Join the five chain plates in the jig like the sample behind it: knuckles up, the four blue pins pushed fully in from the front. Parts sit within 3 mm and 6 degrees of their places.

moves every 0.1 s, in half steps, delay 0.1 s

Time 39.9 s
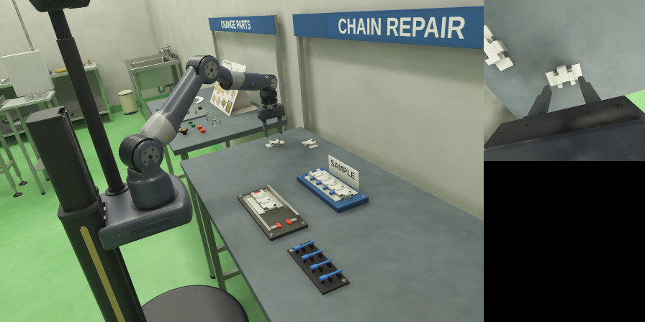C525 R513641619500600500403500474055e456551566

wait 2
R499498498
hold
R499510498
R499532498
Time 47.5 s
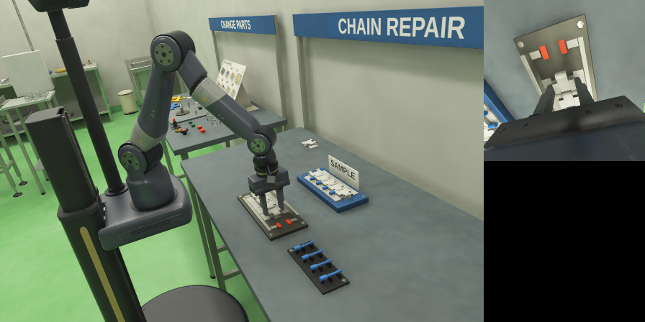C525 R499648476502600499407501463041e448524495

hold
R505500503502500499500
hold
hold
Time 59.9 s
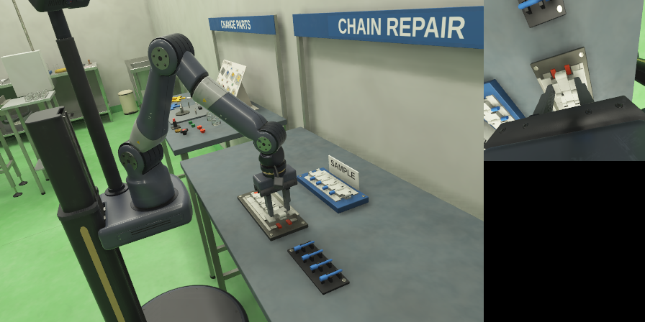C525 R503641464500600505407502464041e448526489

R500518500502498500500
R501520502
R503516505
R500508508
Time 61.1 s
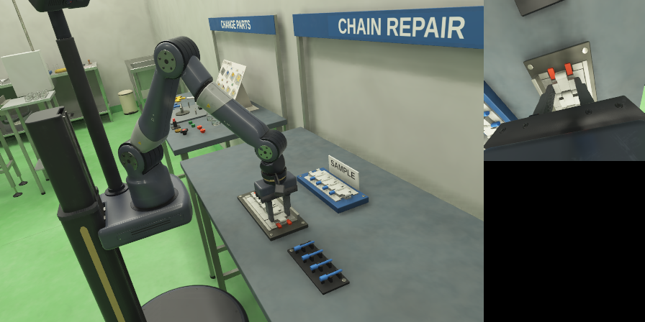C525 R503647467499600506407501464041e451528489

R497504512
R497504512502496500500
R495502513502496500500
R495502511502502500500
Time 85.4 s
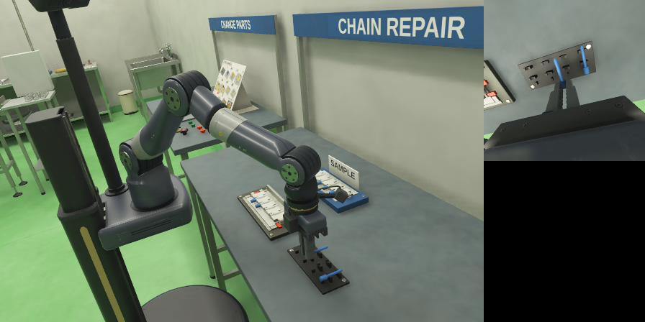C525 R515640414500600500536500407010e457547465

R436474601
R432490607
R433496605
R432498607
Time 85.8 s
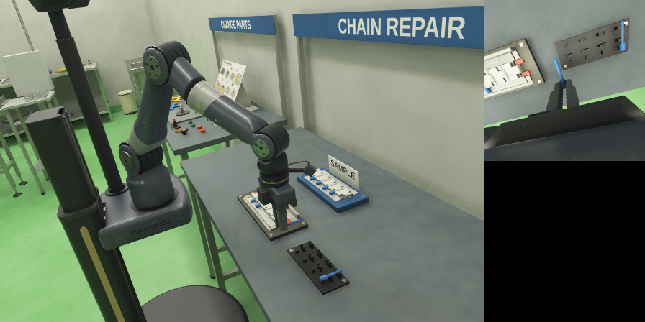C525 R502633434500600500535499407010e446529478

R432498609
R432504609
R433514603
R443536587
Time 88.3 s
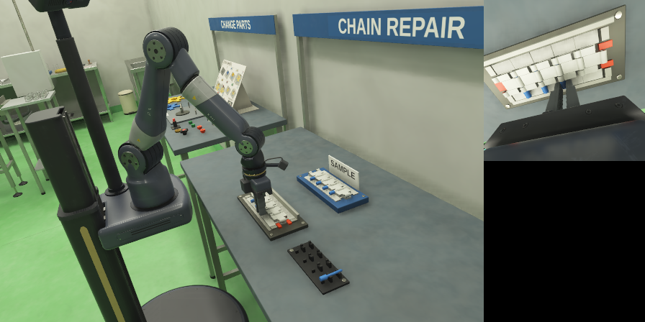C525 R490648477500600500535500406010e444522496

hold
R500500500
hold
hold
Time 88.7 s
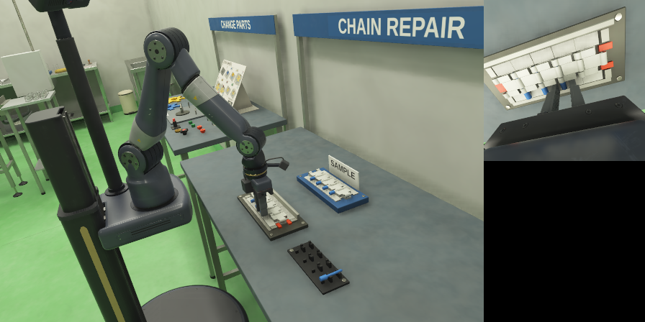C525 R490648477500600500535500406022e444522496

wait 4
R498500500
hold
hold
hold
R498476501
R501452496500500500504
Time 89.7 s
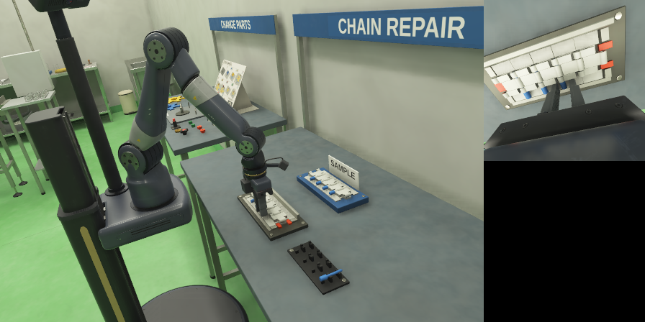C525 R490648477500600500535500406022e444522496

R512434468
R525430434
R536448404
R545478387
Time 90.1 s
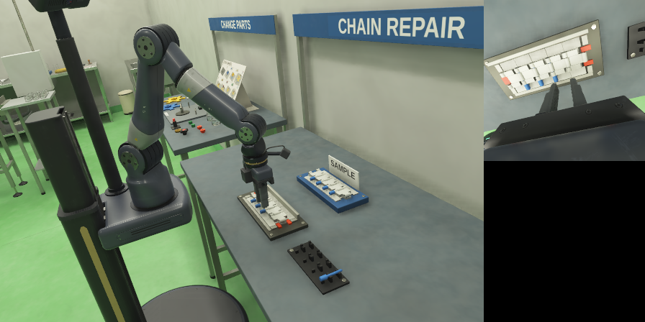C525 R492637472500600500536500407026e438518496

R548496380
R548500380498502500500
R548500380498502500500
R547502378
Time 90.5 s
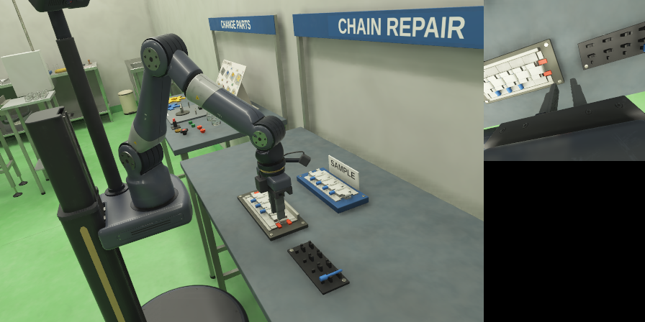C525 R503632445500600501535500406026e445526483

R546502380
R549504378
R545514387
R539528401498502500500
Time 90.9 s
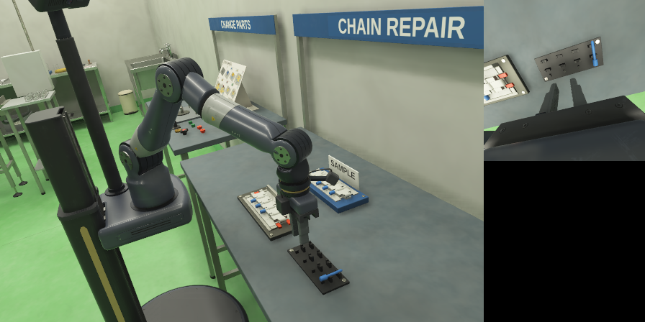C525 R513633418500600501535501406026e454542468

R527540433
R515542467
R505526489
hold
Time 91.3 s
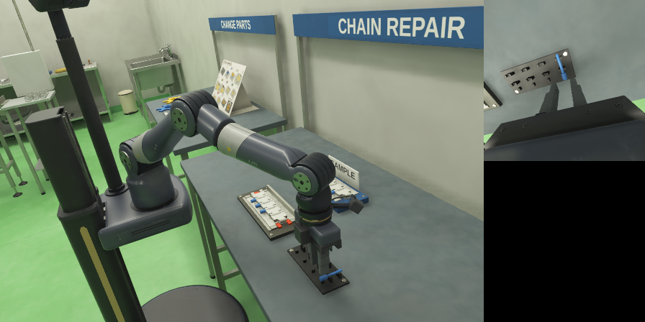C525 R519639403500600501534501406026e461559458

hold
hold
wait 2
R501498502
hold
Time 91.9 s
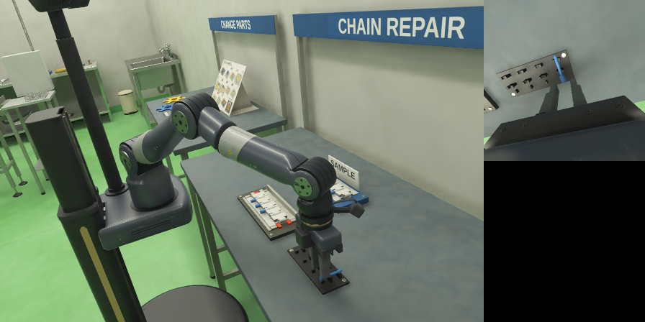C525 R520641402500600500534500406026e461559457

R499498504
hold
hold
hold
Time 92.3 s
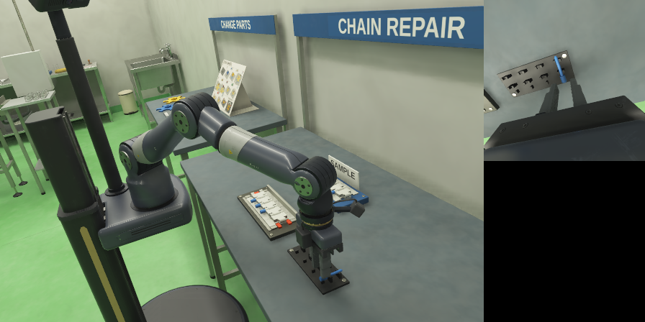C525 R520641402500600500534500406026e461559458

R498512501500498500500
R497526503500496500500
R497530503
R500524502500500500474
R500514502500500500500
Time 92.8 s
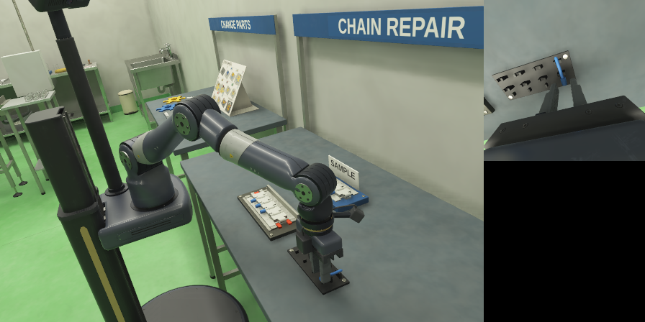C525 R520646402500600500536500407026e461561457

hold
hold
hold
hold
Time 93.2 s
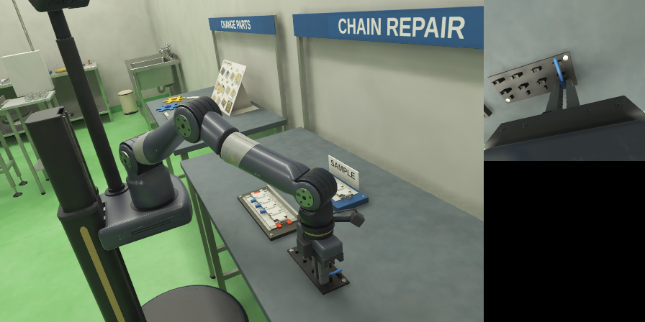C525 R520648402500600500536500407010e462562457

R498476501
R494454507
R480434530
R463430559
R446444583
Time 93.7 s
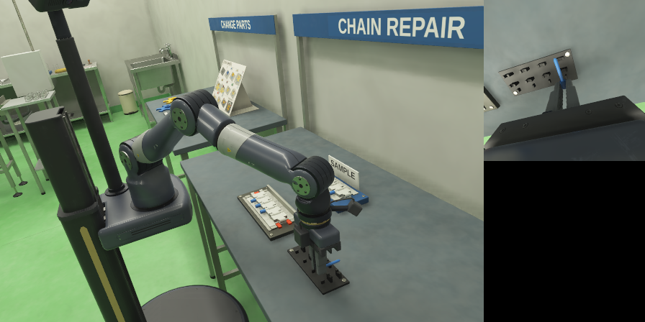C525 R519642403500600500536500407010e459555460

R436476600
R432492607
R432496607
R430498608
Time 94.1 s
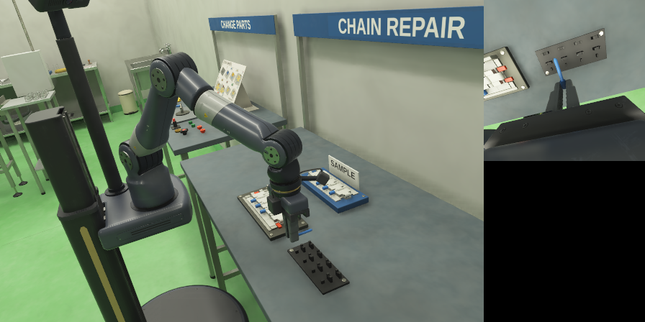C525 R506632425500600499536499407010e449534473

R429500610
R432504607
R435514605
R445536587502500500500
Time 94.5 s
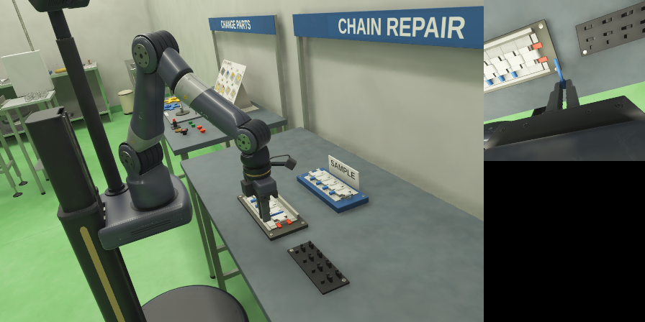C525 R491633449500600499535499407010e438521487

R456558569
R474560539
R487552517
R497528503
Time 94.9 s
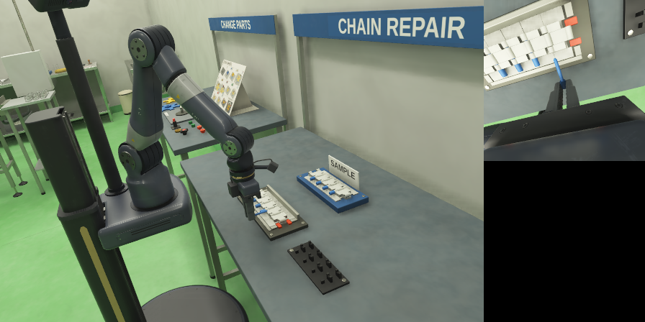C525 R482642463500600500535500407010e437519491

R500510502
hold
hold
hold
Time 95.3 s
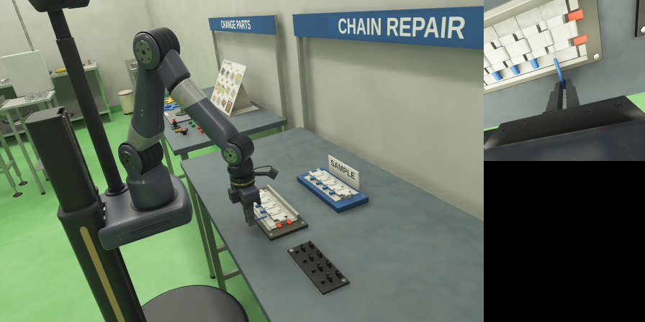C525 R481647464500600500535500406010e439521490

hold
R500500498
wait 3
R502502500
R505504503
R507504504
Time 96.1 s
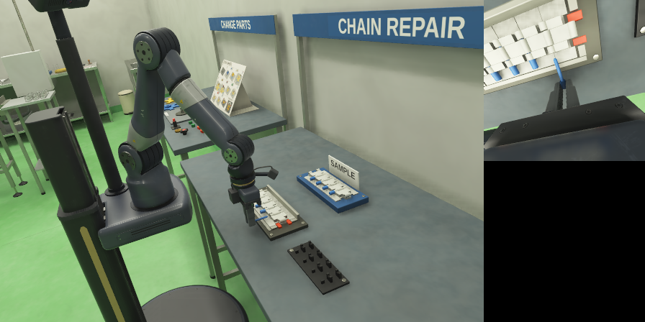C525 R482647464500600500535500406010e439521490

R507500504
R511500505
R515500506
R521500507
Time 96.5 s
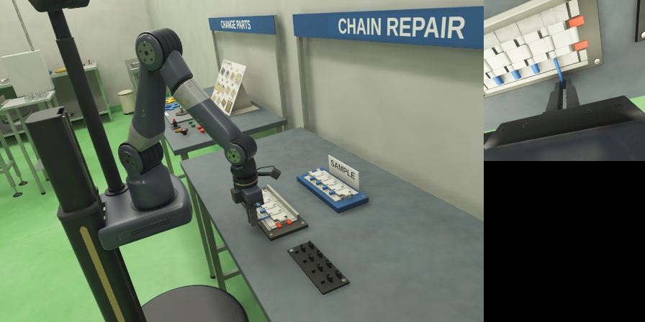C525 R483648465500600500535500406010e441521490

R526498511
R530498512
R530500512
R527500509
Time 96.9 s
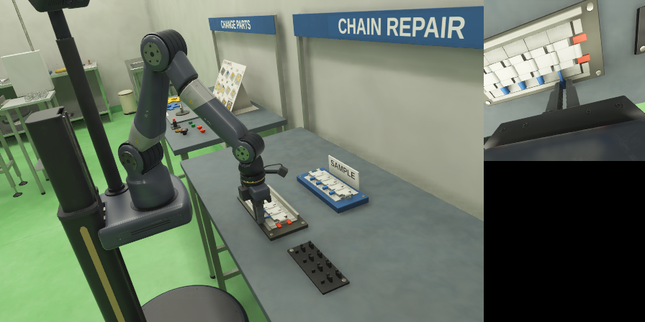C525 R488648467500600500535500406010e444523491

R519498507
R510498502
R502500500500500498512
hold
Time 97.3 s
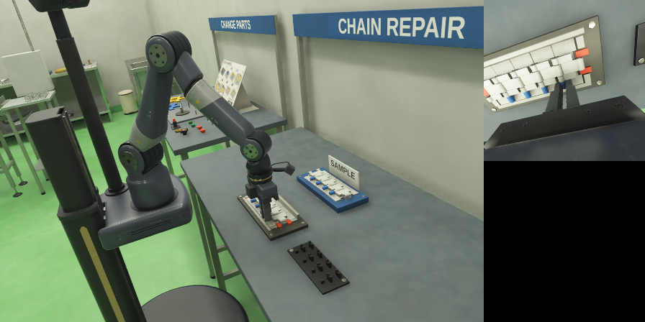C525 R493648468500600500535500407010e446524491

hold
hold
hold
hold
R498480500
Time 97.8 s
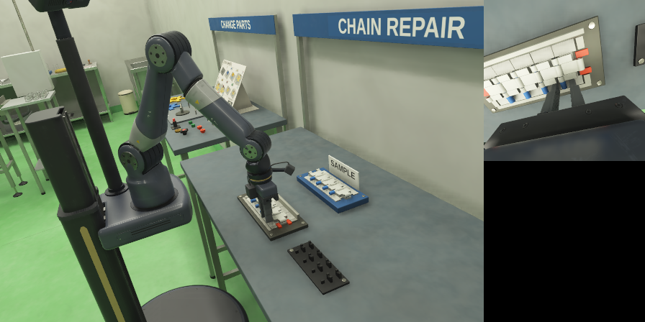C525 R494648468501600500536500407022e446524491

R498456500500500500540
R494430499500500500540
R485410500500500502540
R460404502500502502540
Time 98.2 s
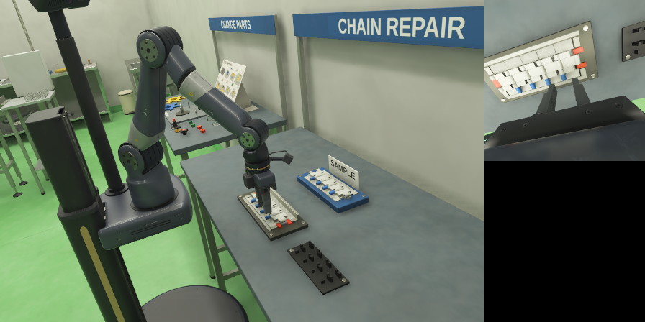C525 R493637468500600500536500407038e440520494

R435410504500502500540
R416428506500500500540
R410444504500498500540
R427464504500500500540
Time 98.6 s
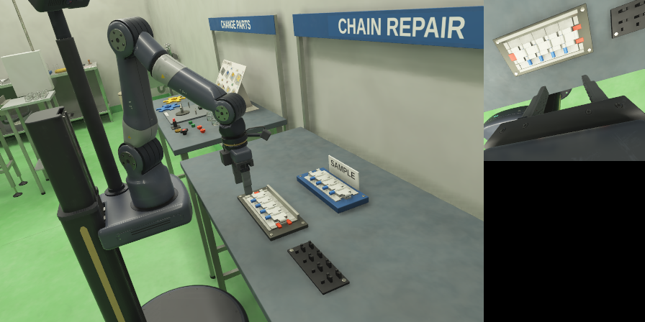C525 R478619469501600500535500406074e421512502

R451478504500500502532
R477490501
hold
R500500500
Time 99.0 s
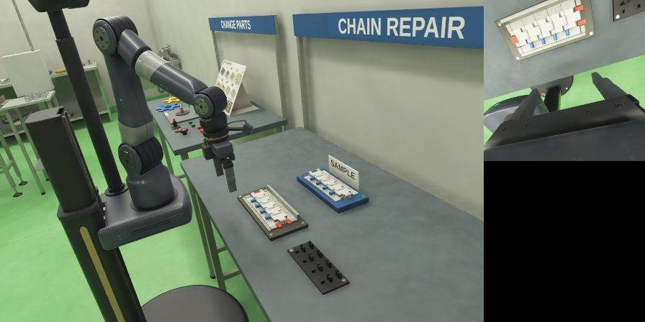C525 R469615470500600500535500406109e409509507

hold
hold
hold
hold
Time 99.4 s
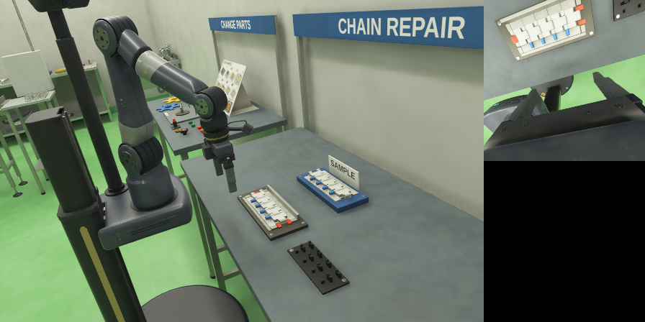C525 R469615470500600500535500406110e409509507

hold
hold
hold
hold
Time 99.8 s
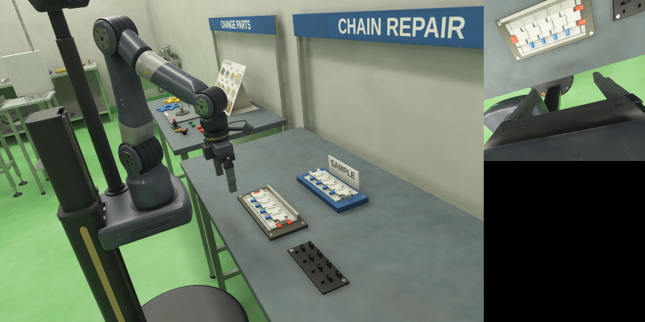C525 R469615470500600500535500406110e410509507

done
